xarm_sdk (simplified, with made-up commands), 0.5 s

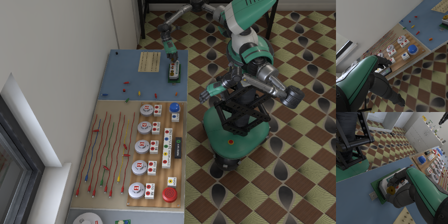R 455 -191 68, -1 -2 -100, -27 96 -2, 18, tips 15 31 124, 24 62 126, 6 65 126, -9 40 59, -21 39 53. L 358 376 245, 0 0 -100, -97 26 0, 96, tips 15 12 123, 21 -106 124, 4 -106 125, -13 -107 122, -28 -104 102. Base. Camera 789 1503 1563, -10 -63 -77, -98 20 -4
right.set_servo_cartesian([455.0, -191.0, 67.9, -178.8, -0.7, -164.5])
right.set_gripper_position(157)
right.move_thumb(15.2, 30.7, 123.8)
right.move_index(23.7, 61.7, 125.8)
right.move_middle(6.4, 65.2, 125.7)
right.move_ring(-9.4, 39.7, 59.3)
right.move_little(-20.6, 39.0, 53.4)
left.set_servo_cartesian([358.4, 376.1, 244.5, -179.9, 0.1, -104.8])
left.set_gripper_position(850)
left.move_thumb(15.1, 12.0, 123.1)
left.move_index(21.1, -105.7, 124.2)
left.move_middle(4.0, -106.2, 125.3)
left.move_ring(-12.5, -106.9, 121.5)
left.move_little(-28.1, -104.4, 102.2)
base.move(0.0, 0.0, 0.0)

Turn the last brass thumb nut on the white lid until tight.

right.set_servo_cartesian([454.8, -192.3, 67.9, -179.0, 0.3, -217.0])
right.set_gripper_position(23)
right.move_thumb(17.5, 45.5, 119.4)
right.move_index(22.1, 52.4, 122.5)
right.move_middle(6.0, 54.5, 121.4)
right.move_ring(-10.3, 41.4, 57.0)
right.move_little(-20.4, 39.9, 51.8)
left.set_servo_cartesian([358.6, 375.2, 245.1, -179.9, 0.1, -104.9])
base.move(0.2, -0.1, 0.0)
